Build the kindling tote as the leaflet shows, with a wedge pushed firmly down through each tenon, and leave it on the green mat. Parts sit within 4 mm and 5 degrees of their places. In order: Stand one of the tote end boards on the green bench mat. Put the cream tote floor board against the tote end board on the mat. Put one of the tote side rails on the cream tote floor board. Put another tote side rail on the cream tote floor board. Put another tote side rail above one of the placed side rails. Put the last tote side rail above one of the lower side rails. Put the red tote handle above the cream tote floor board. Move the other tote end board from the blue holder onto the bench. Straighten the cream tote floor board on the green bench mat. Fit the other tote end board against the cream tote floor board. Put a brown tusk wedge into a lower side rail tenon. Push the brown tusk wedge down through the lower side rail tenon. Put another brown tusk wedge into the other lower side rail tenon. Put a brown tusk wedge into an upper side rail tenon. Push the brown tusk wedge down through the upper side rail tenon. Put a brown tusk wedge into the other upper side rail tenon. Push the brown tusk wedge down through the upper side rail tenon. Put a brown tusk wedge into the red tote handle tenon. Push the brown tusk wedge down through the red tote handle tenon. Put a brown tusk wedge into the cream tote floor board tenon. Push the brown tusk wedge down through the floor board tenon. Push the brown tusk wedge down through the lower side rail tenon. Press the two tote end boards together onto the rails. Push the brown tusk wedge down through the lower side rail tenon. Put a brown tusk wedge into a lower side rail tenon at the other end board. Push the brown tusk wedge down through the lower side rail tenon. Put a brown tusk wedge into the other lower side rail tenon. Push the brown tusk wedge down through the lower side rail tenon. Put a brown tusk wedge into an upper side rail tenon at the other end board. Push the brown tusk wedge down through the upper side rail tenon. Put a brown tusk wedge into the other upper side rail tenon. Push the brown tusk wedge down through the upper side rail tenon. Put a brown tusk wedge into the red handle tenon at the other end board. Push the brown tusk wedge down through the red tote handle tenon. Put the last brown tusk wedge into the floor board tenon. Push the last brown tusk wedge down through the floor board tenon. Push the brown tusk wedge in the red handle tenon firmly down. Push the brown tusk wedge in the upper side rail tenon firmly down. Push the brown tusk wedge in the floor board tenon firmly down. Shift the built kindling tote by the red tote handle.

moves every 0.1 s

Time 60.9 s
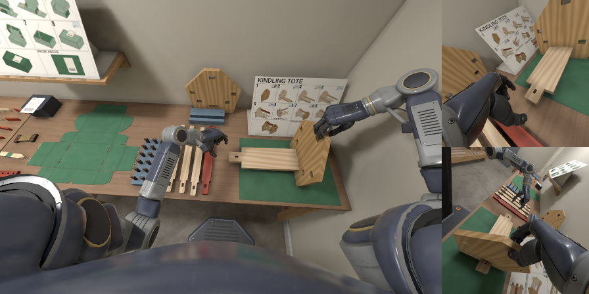C561 R591619329496600500401496510012t515532624i525559625m507559625r490542556l478542551e619587257 L499655335532594488437511423042t515492625i515415625m506457574r490460566l478461559e441631253 E504560

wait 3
L500500500
hold
Lt499502500i501497501m500500504r500500501
Lt499508501i503491501m499497520r500503512l501502505
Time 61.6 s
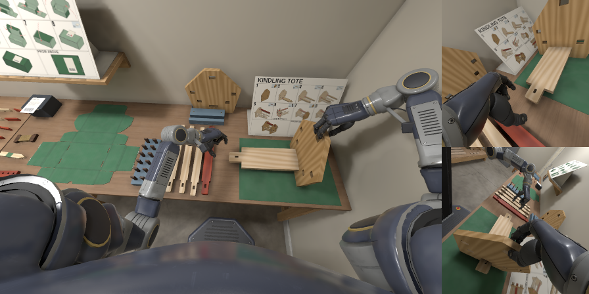C561 R591619329496600500401496510012t515532624i525559625m507559625r490542556l478542551e619587257 L498655335532594487436511424044t515493625i515412626m506457577r490460567l478461559e440631253 E504560

Lt500515500i505484500m498476542r498488541l501499526
Lt500516498i505484498m498445544r497461553l497476546
Lt500511498m499448528r497435540l492440538
Lm500465508r499452516l492438516
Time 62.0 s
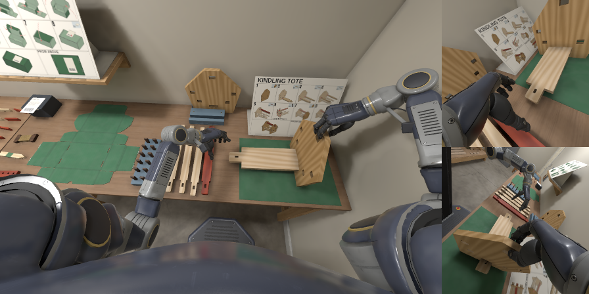C561 R591619329496600500401496510012t515532624i525559625m507559625r490542556l478542551e619587257 L498655335532594487436511424091t515510624i520397625m504411625r487425622l475438607e440631253 E504560

Lm500483500r501475500l497463498
Lr500488498l500488495
Lt500497501i500503500m500505500r500499498l501507503
L498501499501502501500t500488501i500511500m500512500r500509499l500505503
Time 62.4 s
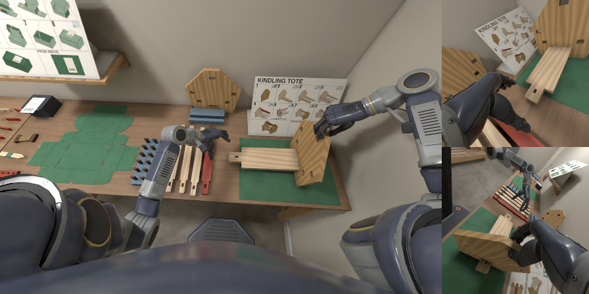C561 R591619329496600500401496510012t515532624i525559625m507559625r490542556l478542551e619587257 L498655335531594488435512425095t515510624i520400626m504400625r488399622l472403606e440631253 E504560

L495502500502505502500t500485501m500512500
L490504500502509502500t500488500i501507499m500512500r500512500l500508502
L487506500503513503500t500490500i501508499m500512500r500512500l500512502
L485508500504514504500t500488500i500512500m500512500r500512500l500512501
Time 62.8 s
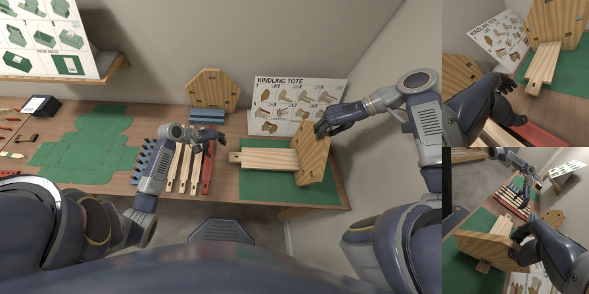C561 R591619329496600500401496510012t515532624i525559625m507559625r490542556l478542551e619587257 L494657335525596487424512436064t515494625i521413625m504416625r488415622l473417610e439630256 E504560

L484508500505515504500t500488500i500512500m500512500r500512500l500508499
L484508499505516504500t500490500i500510500m500505500r500505500l500501499
L485507499504516504500t500498500i500505500m500505500r500505500l500502500
L485507500504515504500t500497500i500504500r500502500l500502500
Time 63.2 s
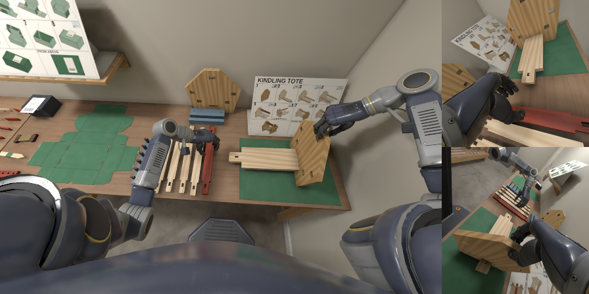C561 R591619329496600500401496510012t515532624i525559625m507559625r490542556l478542551e619587257 L486661336516598489410510457044t515484625i521424625m504424625r488424622l472422609e436630260 E504560

L484508500505515505500t500499500i500501500m500502500
L485508499504515505500t501491498i500505499m500503499
L485508499504515504500t500498500i500501500m500501500
L485508499504516504500m500499500
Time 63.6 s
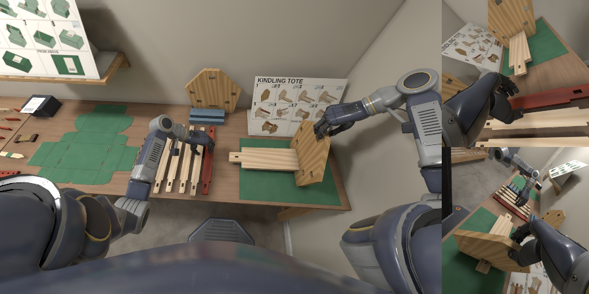C561 R591619329496600500401496510012t515532624i525559625m507559625r490542556l478542551e619587257 L479665336508599493402506480036t515479624i521427625m504427625r488425622l473423609e433628263 E504560

L485507499504516504500i500498500
L485507500504515504500i500499500m500499500
L486507499504513504500
L489505499503510503500
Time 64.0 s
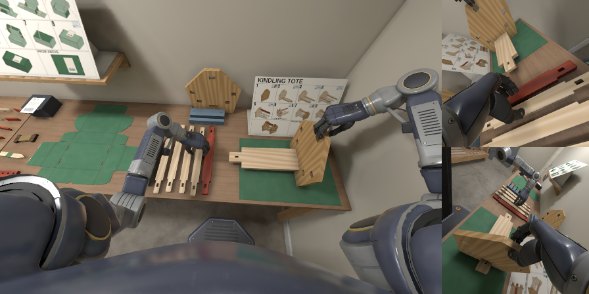C561 R591619329496600500401496510012t515532624i525559625m507559625r490542556l478542551e619587257 L472668336501600499400501502040t515481625i521426625m504425625r488425622l473423609e430626267 E504560

L494503499502506502500
L498501499501503501500
hold
L500500500
hold
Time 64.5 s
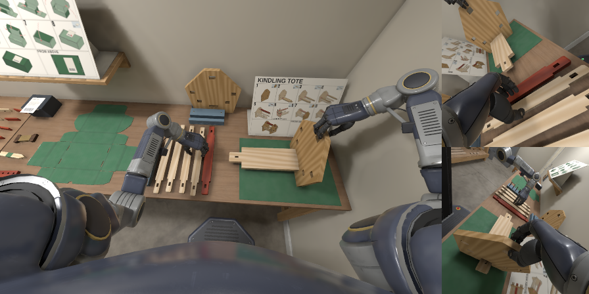C561 R591619329496600500401496510012t515532624i525559625m507559625r490542556l478542551e619587257 L471668336500600500400500507040t515481625i521426625m504425625r488425622l473423609e429626268 E504560

L500501500t500499500r500502500l500502500
L500506500500500499500t501494499i500502500m500501500
L500513501500500497500t500499500m500502500
L499520501500500497500t500496500
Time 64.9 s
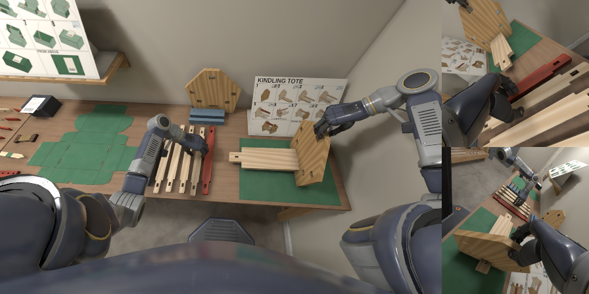C561 R591619329496600500401496510012t515532624i525559625m507559625r490542556l478542551e619587257 L471671336502600500400502507035t515477624i521427625m504426625r488427622l472425609e429626268 E504560

L499523501500500497500t500502500
L500518501
L502511500500500499500
L504505500
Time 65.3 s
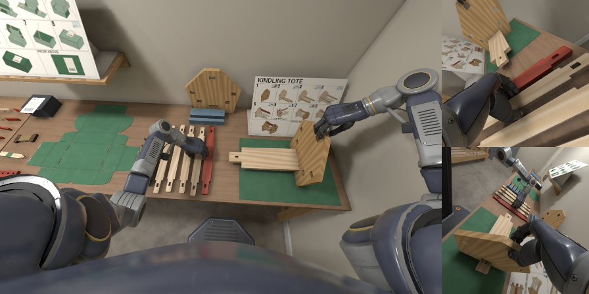C561 R591619329496600500401497510012t515532624i525559625m507559625r490542556l478542551e619587257 L471679337505600499400505507036t515479624i521428625m504428625r488427622l472425609e430626268 E504560

L507502499e498499501
L509502499
L509502498i500498500m500497501
L505502498t500499500
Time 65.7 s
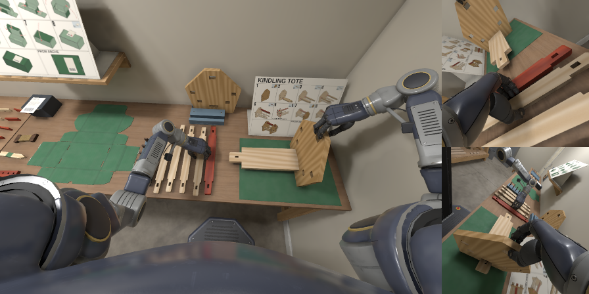C561 R591619329497600500401497510012t515532624i525559625m507559625r490542556l478542551e619587257 L474680336505600500400505507036t515480624i521428625m504429625r488427622l472425609e430626268 E504560

L500503499
L497504500m499496501
L496505499
L497505499
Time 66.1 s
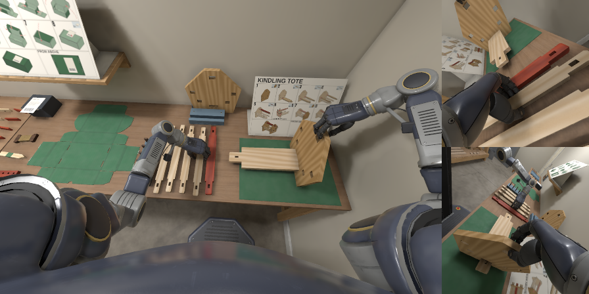C561 R591619329496600500401497510012t515532624i525559625m507559625r490542556l478542551e619587257 L473681337506600500400506507036t515479624i521427625m504428625r488427622l472425609e430626268 E504560

L499505499
Lm500497502
hold
Lm500496502
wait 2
L501503499
L502501499
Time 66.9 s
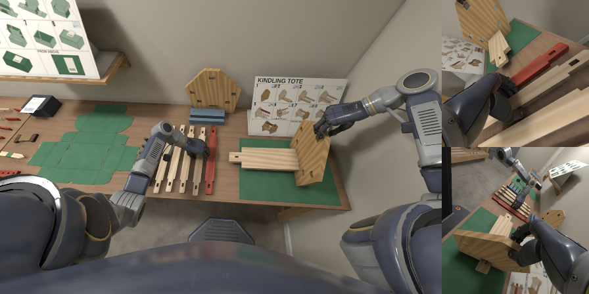C561 R591619329497600500401497510012t515532624i525559625m507559625r490542556l478542551e619587257 L473681337506600500400506506036t515479624i521427625m504428625r488427622l472425609e430626268 E504560

L505501499m501495501
L509500498m501496501
L509499498
L506499499
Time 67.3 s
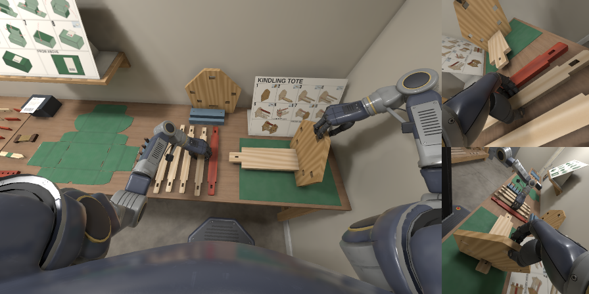C561 R591619329497600500401497510012t515532624i525559625m507559625r490542556l478542551e619587257 L475681336506600500400506507038t515479624i521427625m504426626r488427622l472425609e430626268 E504560

L501500500
L496500500m499499500
L494501500
L493502500m499502499
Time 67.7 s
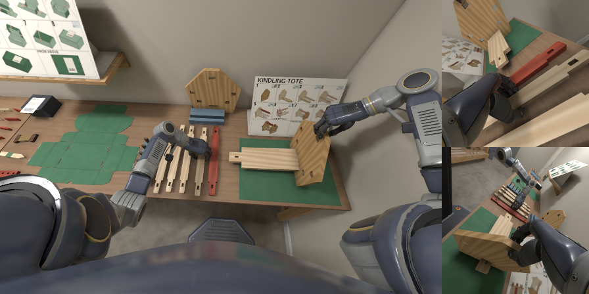C561 R591619329496600500401496510012t515532624i525559625m507559625r490542556l478542551e619587257 L474681336505600499400505507038t515479624i521427625m504425626r488427622l472425609e430626268 E504560

L494502500i500501500m500503499
L497502500
L500502500
hold
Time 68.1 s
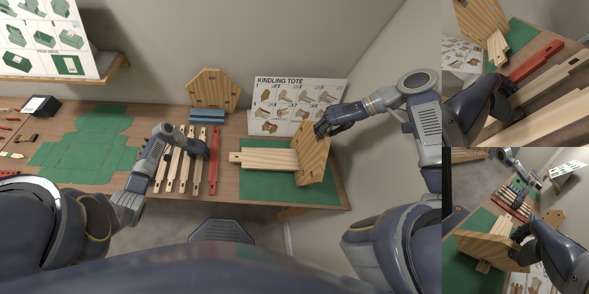C561 R591619329496600500401496510012t515532624i525559625m507559625r490542556l478542551e619587257 L473682336505600499400505507037t515479624i521427625m504427625r488427622l472425609e430626268 E504560

hold
L500500499
hold
Lt500496500i500504500m500505500r500505500l500505500
hold
Lt500496500i500504500m500505500r500505500l500505500
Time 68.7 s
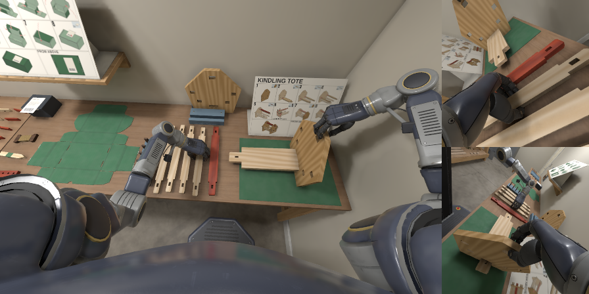C561 R591619329496600500401496510012t515532624i525559625m507559625r490542556l478542551e619587257 L473682336505600500400505507033t515478624i521429625m504430626r488430622l472429609e430626268 E504560

Lt500492498m500501499r500501500l500503500
Lt502479495i499508498m500504498r500503499
Lt503468489i499514496m500507497r500504499
L500499500t503468489i499515495m500508497
L501495500t503468489i500517495m501510497r500505499l500502500
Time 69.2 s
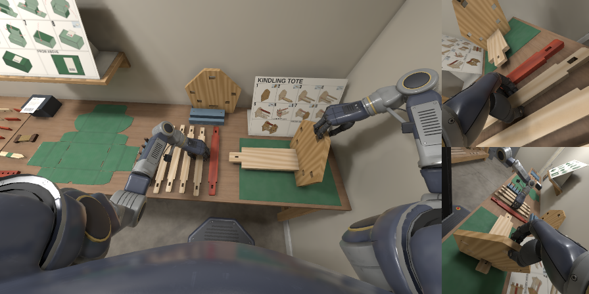C561 R591619329496600500401496510012t515532624i525559625m507559625r490542556l478542551e619587257 L473682336505600499400505507030t516475624i520429625m503430625r487430622l472432609e430626268 E504560

L501490500t502469489i500518495
L502482500500498500500
L506474500500496500500t501469489
L513468502500492500500
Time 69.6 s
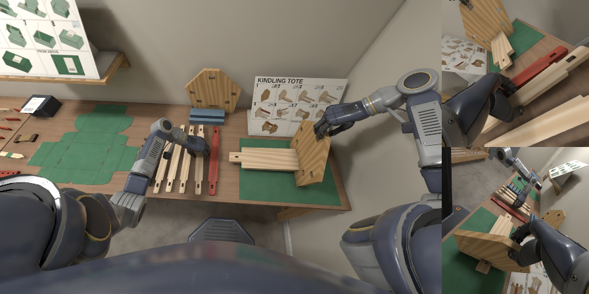C561 R591619329496600500401497510012t515532624i525559625m507559625r490542556l478542551e619587257 L474675337505600500400505504030t517475624i521430625m504430625r487431622l472433609e430626267 E504560

L520467504500488500500
L525473505500485499500
L527481505500483499500
L528489506501482500500
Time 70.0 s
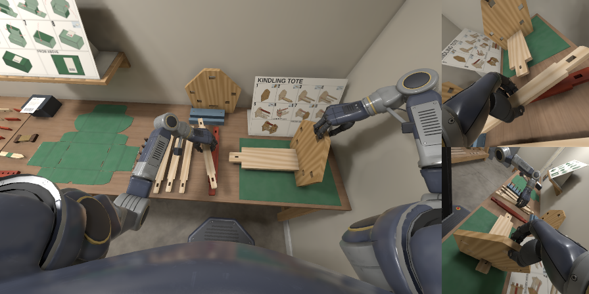C561 R591619329496600500401496510012t515532624i525559625m507559625r490542556l478542551e619587257 L483664339506600501401506485030t517475624i521430625m504430625r487431622l472433609e433628266 E504560

L528496506501482500500
L528498505501483499500t500469489r501505499
L528498505501483499500
L528499506500483500500
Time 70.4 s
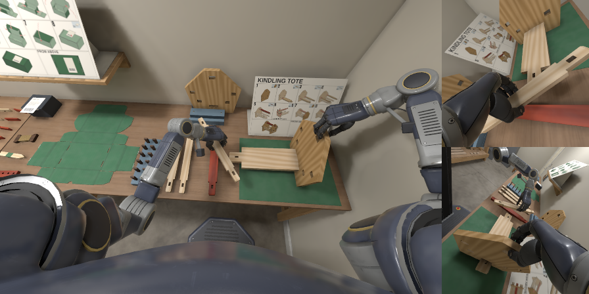C561 R591619329496600500401496510012t515532624i525559625m507559625r490542556l478542551e619587257 L495662342506600503409506459030t516475624i521430625m504430625r488431622l472433609e437629264 E504560

L528499506500483500500
L528498506501482499500
L528498505501482499500
L527499505501482500500
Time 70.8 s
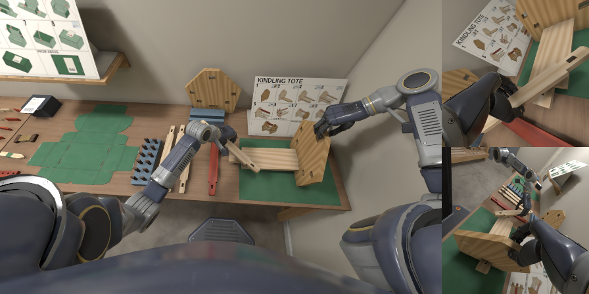C561 R591619329496600500401496510012t515532624i525559625m507559625r490542556l478542551e619587257 L508661344505600504424507436030t516475624i521430625m504430625r488431622l472433609e440628267 E504560

L527499506501483500500
L527499506500483499500
L528499506500482499500t499469488
L528499505501482499500
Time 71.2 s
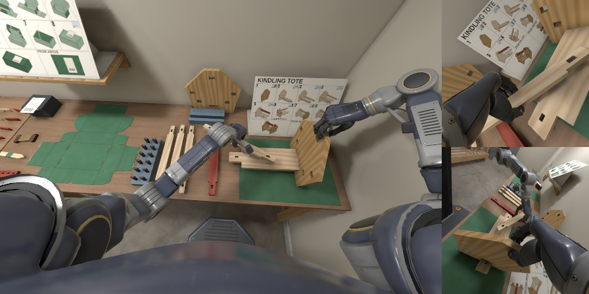C561 R591619329496600500401496510012t515532624i525559625m507559625r490542556l478542551e619587257 L520661347504600506443507418030t516475624i521430625m504430625r488431622l472433609e446626274 E504560

L527500505501482499500e519490521
L527502506501482499500
L527503506501483500500
L527504505500483500500
